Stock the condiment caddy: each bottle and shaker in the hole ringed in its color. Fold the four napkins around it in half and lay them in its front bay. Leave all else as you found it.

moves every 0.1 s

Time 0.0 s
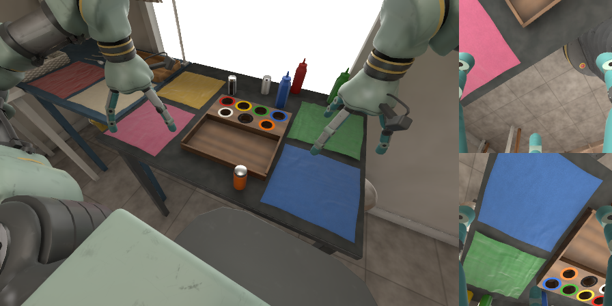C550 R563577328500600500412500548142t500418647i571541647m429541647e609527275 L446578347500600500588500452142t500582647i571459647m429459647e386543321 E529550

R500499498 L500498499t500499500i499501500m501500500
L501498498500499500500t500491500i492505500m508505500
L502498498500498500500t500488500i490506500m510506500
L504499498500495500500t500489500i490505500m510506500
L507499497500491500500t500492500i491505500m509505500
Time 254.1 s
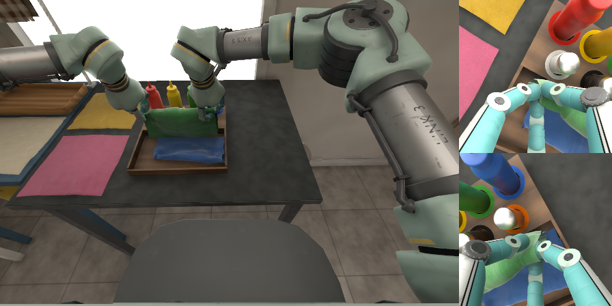C550 R486596373508592538553529420008t500483645i497499644m486508645e546528324 L428596370490592537549472582005t500516644i503502645m489496646e383534300 E500550

R502509481 L502508481
R502508480 L501508481
R502508480 L502508481
R501508481e504508502 L501508481
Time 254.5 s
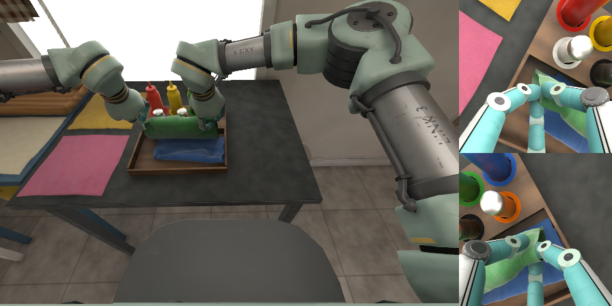C550 R487599367508592539553529420008t500483645i497499644m486508645e548528324 L429600364490592538549471582005t500516644i503502645m489496646e381536297 E500550

R501508481 L501508481
R501509481 L501509481
R502508481 L502509481501500500500
R502509481501501500500 L502508481
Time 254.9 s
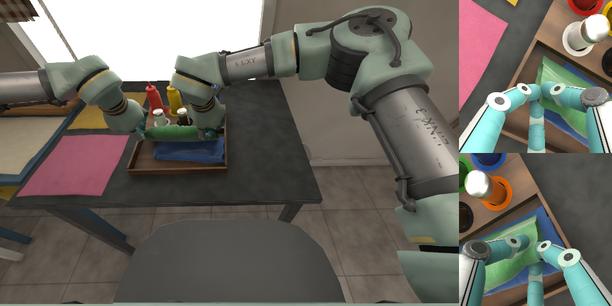C550 R487603360508592539553529420008t500483645i497499644m486508645e549530325 L429603358490592538549471582005t500516644i503502645m489496646e378537295 E500550

R502509481 L502508481
R502510481501500500500 L502509482501500500500
R501510482501500500500 L501510482
R501510482 L502510482502500500500
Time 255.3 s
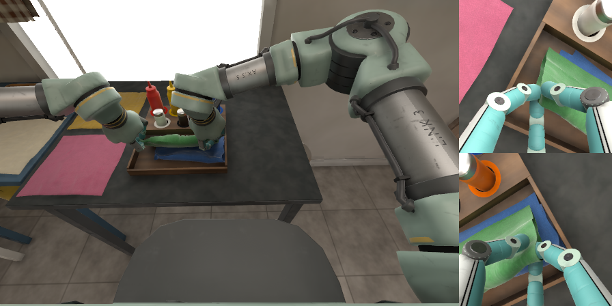C550 R487607354508591540553530421008t500483645i497499644m486508645e550531325 L429607351490591539549470582005t500516644i503502645m489496646e376540293 E500550

R501511482502500500500 L502511482
R501511483 L501511483502500500500
R502511483502500500500 L501511484
R502510486 L501510485501500500500
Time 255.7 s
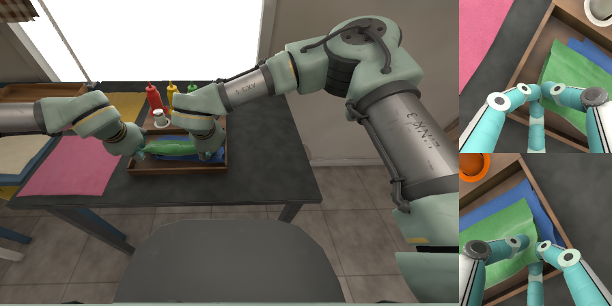C550 R487611348508591542553532421008t500483645i497499644m486508645e549533326 L429611346490591541549468581005t500516644i503502645m489496646e374542291 E500550

R502508488501500501500 L502508488501500500500
R501505491 L501505491
R501502494 L501502494
hold
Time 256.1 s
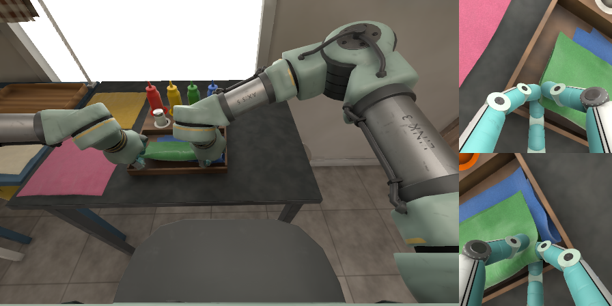C550 R487614345507590543553533421008t500483645i497499644m486508645e548535326 L429614342490590542549468581005t500516644i503502645m489496646e373544290 E500550

R501500498 L501499498
hold
R501499499
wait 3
Rt500505498i497498497m505497497 Lt500497499i492501495m509503495
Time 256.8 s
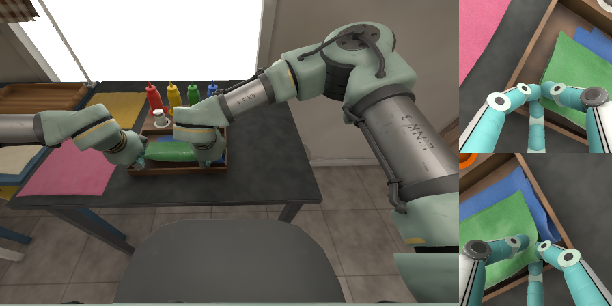C550 R488614345507590542553533421008t500483645i497499644m486508645e548535326 L429614342490590542549468581005t500516644i503502645m489496646e373544290 E500550

R501498499t500498500i509505502m499501500 Lt500504501i504494500m500498499
Rt500491501i523513503m492505502 L501498499t500511502i517487502m489492501
Rt500488501i527515503m489505502 Lt500513502i521485502m485491501
Rt500490501i521512502 Li519488501m486492501
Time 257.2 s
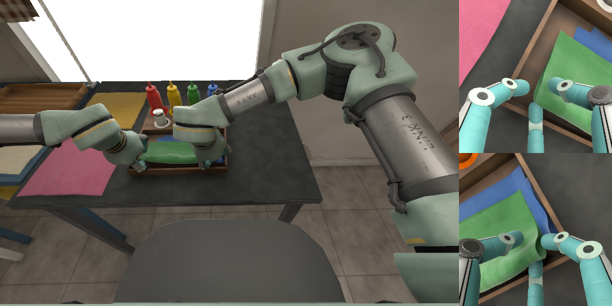C550 R488614345507590542553533421032t500474646i518510646m478513646e548535326 L429614342490590542549468581032t500527646i518490647m480488646e373544290 E500550

Li510494500m493495500
Rm498501500 Lm497498500
hold
hold
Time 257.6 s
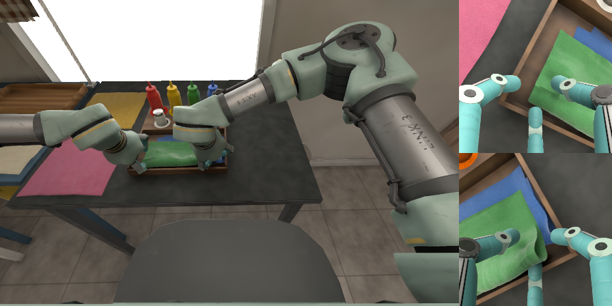C550 R488614345507590542553533421042t500471647i525515647m475514646e548535326 L429614342490590542549468581042t500529647i525486647m475485646e373544290 E500550

hold
R501498499 L501498499
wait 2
R501498499 L501497499
hold
R501498499
R501498499
L501498499
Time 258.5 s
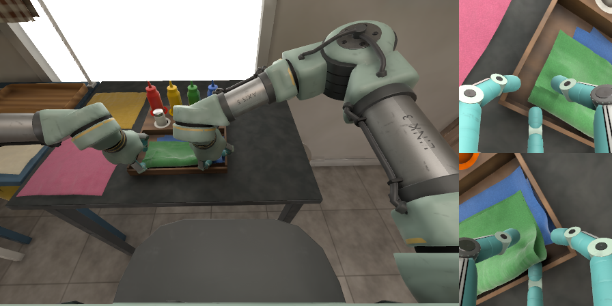C550 R488613345507590542553533421042t500471647i525515647m475514646e549535326 L429614342490590542549468581042t500529647i525486647m475485646e373544290 E500550

R501498499
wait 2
R501496498 L501496498
R501492498 L501492498
R501486497 L501486497
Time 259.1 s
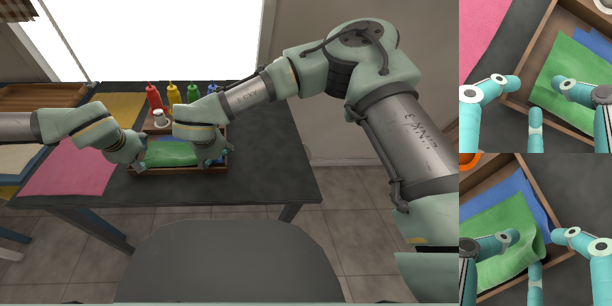C550 R488612345507590542553533421042t500471647i525515647m475514646e549534326 L429612342490590542549468581042t500529647i525486647m475485646e373543290 E500550

R501480496 L501480497
R502473495499502500500 L503473499499502500500
R505468494496504500500 L504468502496505500500
R508467493493508500500 L508466509493508501500
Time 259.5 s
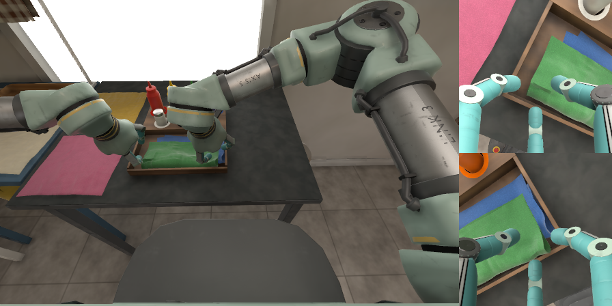C550 R488602343509591540550531419042t500471647i525515647m475514646e550528325 L430603342492591540552470580042t500529647i525486647m475485646e373539289 E500550

R511469493490511500500 L511468515490511501500
R512471493488513501500 L514470519488513501500e520476517
R512472494487513501500 L515472520487513501500
R510476494488511502500 L514475517489511501500
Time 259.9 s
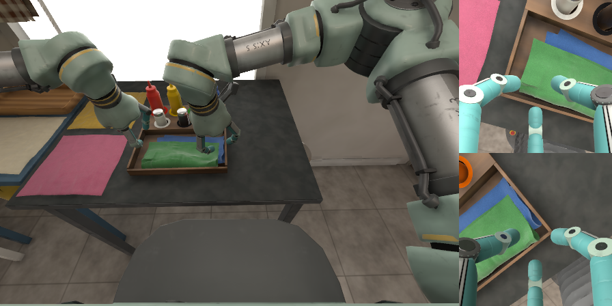C550 R492592341513596524537518409042t500471647i525515647m475514646e553523323 L435593349496596527564482575042t500529647i525486647m475485646e378531293 E500550

R508479495491509502500 L512479513491509502500
R506486496494507501500 L508485509494507501500
R504490497496504500500 L506490505496505501500
R502495498498502500500 L503495502
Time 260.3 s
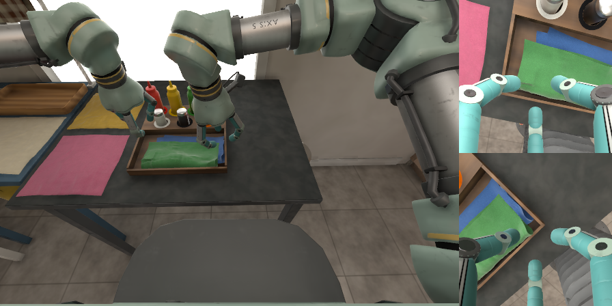C550 R494588339513598516529512405042t500471647i525515647m475514646e555520322 L437588352497598520570488570042t500529647i525486647m475485646e383526297 E500550

hold
hold
hold
B500502500
B500509500
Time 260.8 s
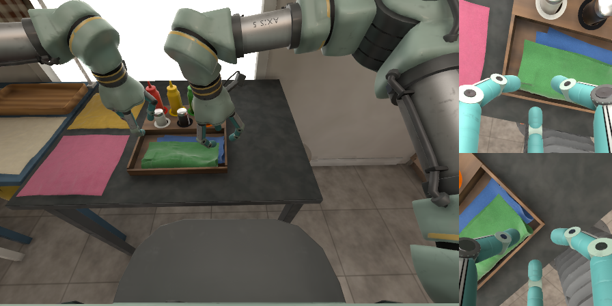C550 R494588339513598516529511405042t500471647i525515647m475514646e556520322 L437588352496598519571489570042t500529647i525486647m475485646e384526298 E500550

B500518500
B500529500
B500538500
B500546500
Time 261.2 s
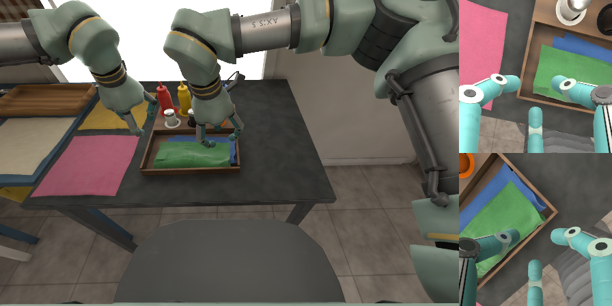C550 R493588339513598516529511405042t500471647i525515647m475514646e557520322 L437588352496598519571489570042t500529647i525486647m475485646e385526298 E500550

B499552500
B499558500
B499562500
B500565501
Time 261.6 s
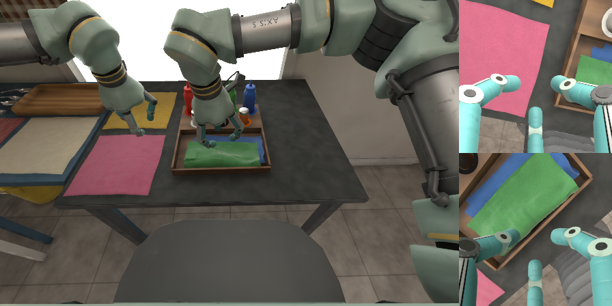C550 R494588339513598516529511405042t500471647i525515647m475514646e559520322 L437588352496598519570489570042t500529647i525486647m475485646e387526298 E500550

B500565501
B500564500
B499562500
B499559500
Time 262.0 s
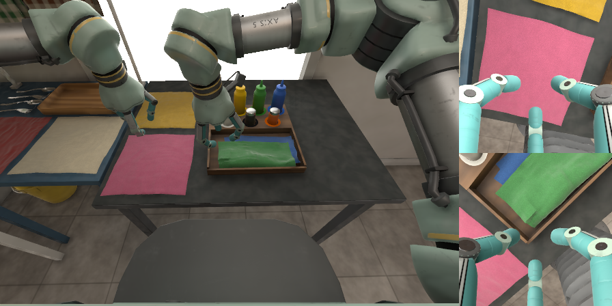C550 R494588339513598515529511405042t500471647i525515647m475514646e559520322 L438588352497598519570489570042t500529647i525486647m475485646e388526298 E500550

B500553500
B500546500
B500538501
B500529500
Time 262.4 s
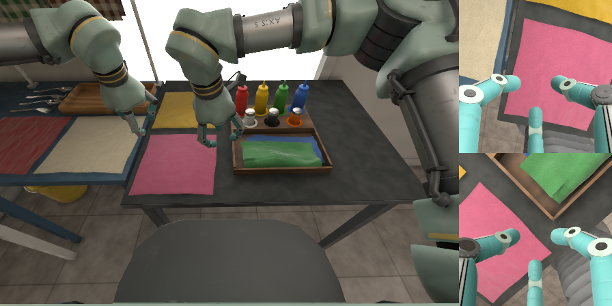C550 R495588339513598516529511405042t500471647i525515647m475514646e559520322 L438588352497598519571489570042t500529647i525486647m475485646e387526298 E500550

B500520500
B499510500
hold
hold
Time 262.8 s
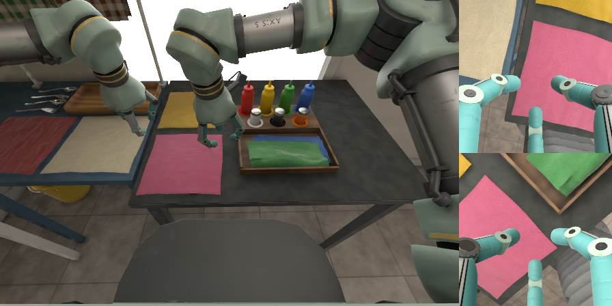C550 R495588339513598516529511405042t500471647i525515647m475514646e557520322 L438588352496598519571489570042t500529647i525486647m475485646e385526298 E500550

hold
hold
hold
hold
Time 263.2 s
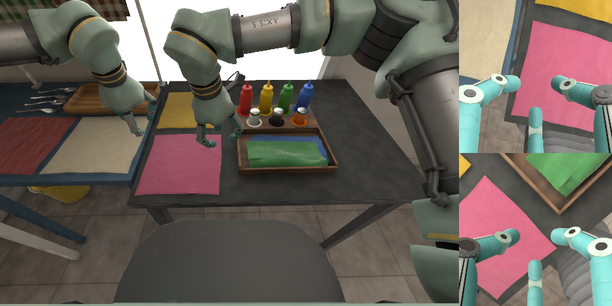C550 R494588339513598516529511405042t500471647i525515647m475514646e556520322 L437588352496598519570489570042t500529647i525486647m475485646e384526298 E500550

hold
hold
hold
L501498499
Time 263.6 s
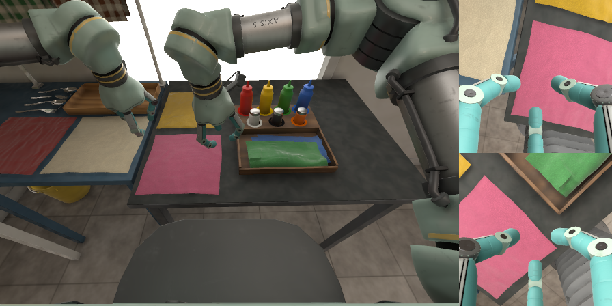C550 R494588339513598516529511405042t500471647i525515647m475514646e556520322 L437588352496598519571489570042t500529647i525486647m475485646e384526298 E500550

hold
Rt500498500i501501500m498501500 Lt500502500i502499500m498499500
R501499498500501500500t500490500i509505500m491506500 L501499500500501500500t500510500i509494500m491495500
R500500497500502500500t500482500i516509500m484510500 L502500501500502500500t500518500i516490500m484491500
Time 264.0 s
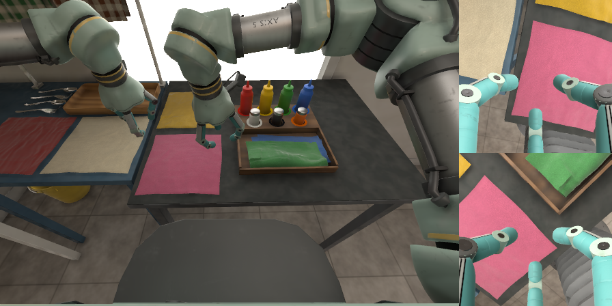C550 R494588339513598515528511405053t500465647i529517647m470517647e556520322 L437588352497598519571489570053t500535647i530483647m470483646e384526298 E500550

R499501495499505501500t500481500i517510500m483510500 L503501504499505501500t500519500i517490500m483490500
R496502492498507501500 L504502507499507501500
R494504489498511502500 L505503512498511502500
R492505487497514502500 L506505515497514502500m498499500
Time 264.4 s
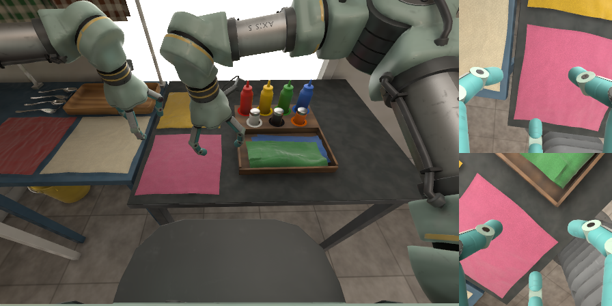C550 R492589336513598512518510402085t500449647i543525647m456525646e554522323 L438589356497598518578491562085t500551647i543475647m456475646e386526300 E500550

R492506485497517503500 L506506518497516503500
R492506485497517503500 L507506519497516503500
R492506484497517503500 L507505519497517503500
R491506484497517502500 L507505518497517502500
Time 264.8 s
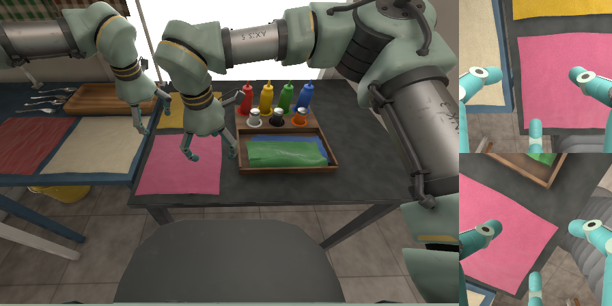C550 R489592331511599506497506400086t500449647i544525647m456525646e552526324 L441592363497599514589497545086t500551647i544475647m456475646e392526305 E500550

R491506484496517502500 L506506518497517502500
R491507484496517503500 L506506518497516502500
R491507485497517503500 L507506518497516503500
R492507484497517503500 L508506519497517503500
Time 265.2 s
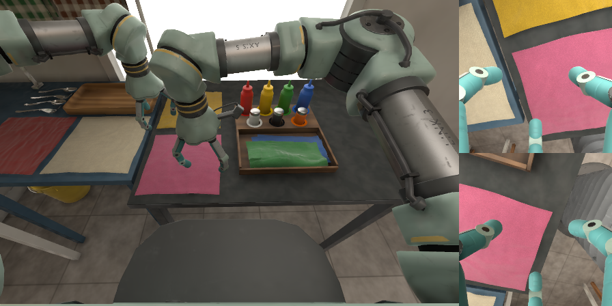C550 R485595326509600499475501403086t500449647i544525647m456525646e550531325 L443595369497599510597501526086t500551647i544475647m456475646e398527309 E500550

R491506485497517502500 L508506518497517503500
R490507485497517503500 L508507517498517502500
R488509487497517502500 L509508514499517502500
R486511488498517502500 L512511511499517501500
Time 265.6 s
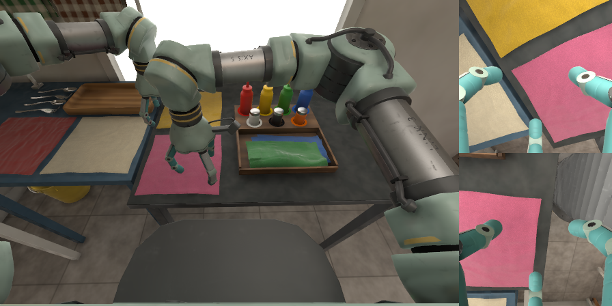C550 R481598321506600494455497411086t500449647i544525647m456525646e548536326 L445598376496600508600504504086t500551647i544475647m456475646e405529314 E500550

R483513491499518501500 L514512507500517501500
R481515493499518501500 L516514505500517500500
R480516494499518500500 L517515504500517500500
R479516494500517500500 L518515504500517500500
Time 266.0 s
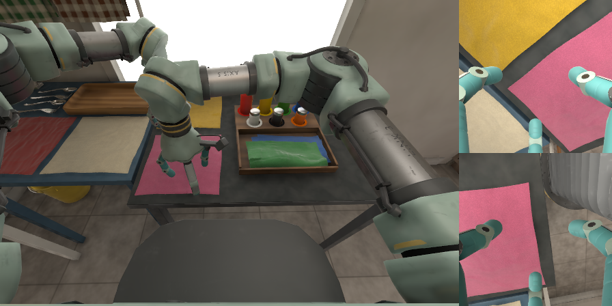C550 R474603318503600491436495423086t500449647i544525647m456525646e543543326 L451604378497600508598504483086t500551647i544475647m456475646e410532317 E500550

R479516494500517500500 L518515503501517500500
R479516495500517500500 L518515503501517500500
R480517495500518500500 L517517503501517500500
R479519494500518500500 L517519504501517500500
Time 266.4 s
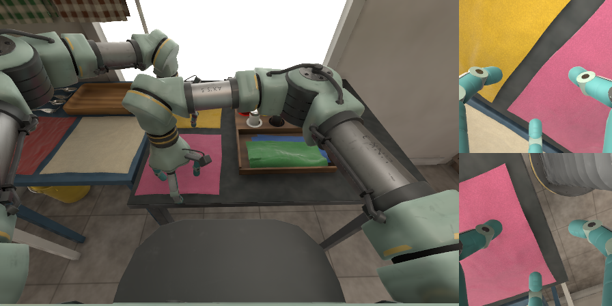C550 R466610317502600491421496439086t500449647i544526647m456525646e535549326 L457610380499600509593504462086t500551647i544475647m456475646e414536320 E500550

R483521495500515501500 L515521503500515500500
R487522496500511501500 L511521502500511500500
R493519498 L507519500500506500500
R497515498500503500500 L503514499
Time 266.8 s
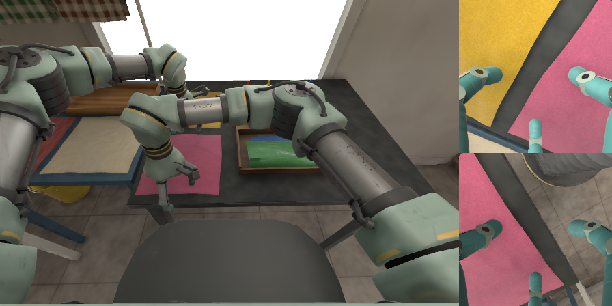C550 R461618316500600490414495449086t500449647i544526647m456525646e531556324 L461618381500600509587504451086t500551647i544475647m456475646e417541322 E500550

R500508499 L501508499
hold
hold
hold
R501500499 L501500499
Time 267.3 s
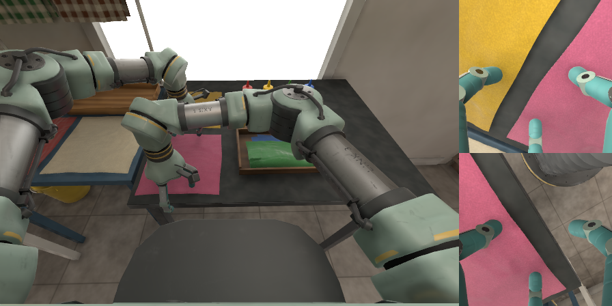C550 R461620316500600490414495450086t500449647i544526647m456525646e531558324 L460620381500600509587504451086t500551647i544475647m456475646e417543322 E500550

R501504499 L501504499
R501509500 L501508500
R501511501 L501511501
R501511501 L501511501
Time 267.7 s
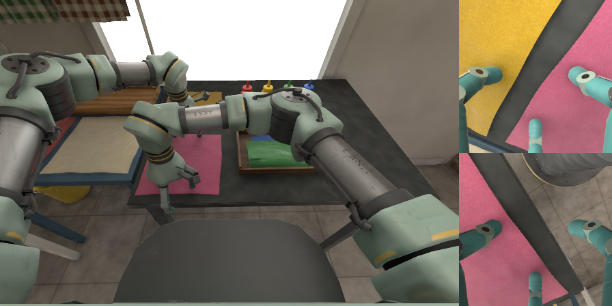C550 R461622316500600490414495450086t500449647i544526647m456525646e531560324 L461622381500600509587504451086t500551647i544475647m456475646e418545322 E500550

R501507500 L501508500
R501504499 L501505499
hold
L501503499
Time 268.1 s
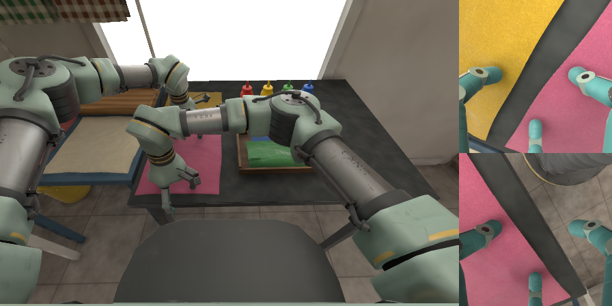C550 R461624317500600491414495450085t500449647i544526647m456525646e531561325 L460624382500600509587505451086t500551647i544475647m455474646e419546323 E500550

hold
R501502499
Rm499500501 L500502499m501500501
R501501499
hold
Rm499501501
Lm501500502
Rm499501501
hold
